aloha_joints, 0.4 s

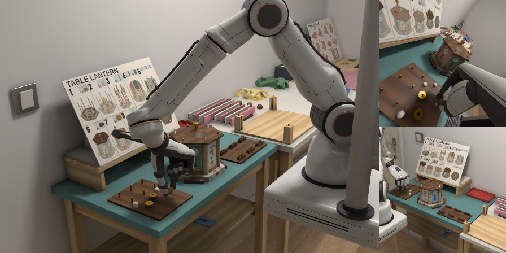R joints -44 30 106 -55 84 120, 480 237 57, 0 0 -100, 14 -99 0, 6, tips 21 47 177, 22 87 178, 9 62 97, -14 57 86, -30 57 78. Torso joints 530. Base. Camera -338 1160 720, 58 -73 -35, -79 -61 -3
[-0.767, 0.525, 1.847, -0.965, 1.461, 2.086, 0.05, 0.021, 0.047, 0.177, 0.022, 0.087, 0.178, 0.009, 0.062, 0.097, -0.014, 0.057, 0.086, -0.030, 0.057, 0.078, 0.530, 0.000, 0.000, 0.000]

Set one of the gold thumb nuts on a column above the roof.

[-0.708, 0.331, 1.887, -1.033, 1.585, 1.883, 0.00, 0.022, 0.058, 0.174, 0.023, 0.079, 0.176, 0.009, 0.062, 0.091, -0.015, 0.059, 0.080, -0.030, 0.059, 0.073, 0.530, 0.000, 0.000, 0.000]
